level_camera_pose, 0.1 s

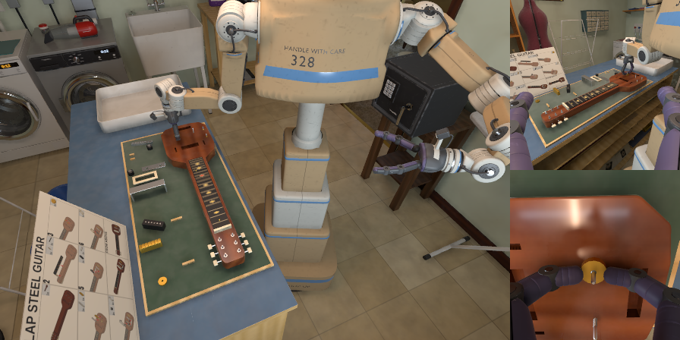R -352 832 1030, -1 100 0, -32 0 95, 18, tips 0 -19 129, 0 16 130. L 322 516 573, -95 7 30, 30 0 95, 126, tips 0 75 146, 0 -74 147. Base. Camera 888, 0 71 70, 100 1 0
R412708507499600500468500595018t500500500i500500500 L581629393405507530530500595126t500500500i500500500 B500500500

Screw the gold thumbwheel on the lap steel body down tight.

R412708507500600500516500599003t500503499i500491496
